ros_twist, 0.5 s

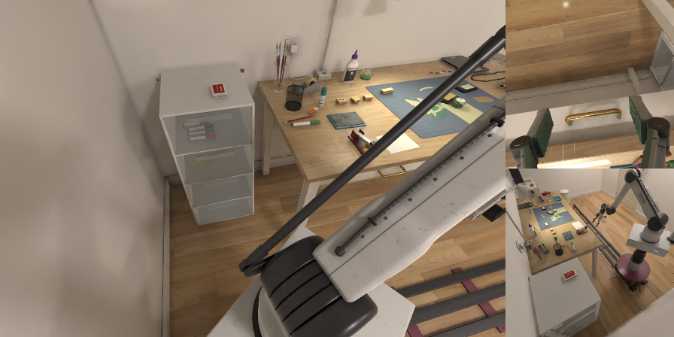R -70 -667 83, 47 -33 -82, 58 82 0, 90. Base. Camera 32 141 780, 45 -50 -74, -75 -66 0

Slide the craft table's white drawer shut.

finished: true
